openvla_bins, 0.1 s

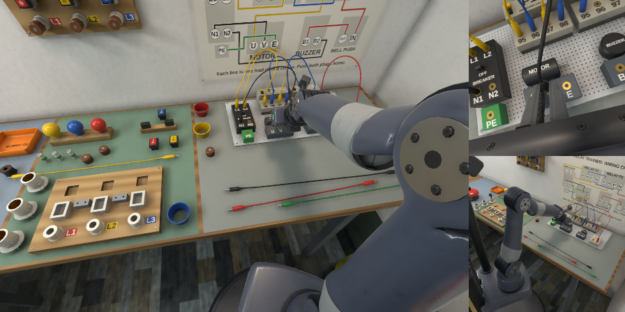R 154 -115 685, -6 -3 100, 100 -8 6, 10. Base. Head 20 52. Camera 545, 0 -61 -79

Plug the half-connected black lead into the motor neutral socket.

128 129 129 133 127 129 0 128 128 128 128 128
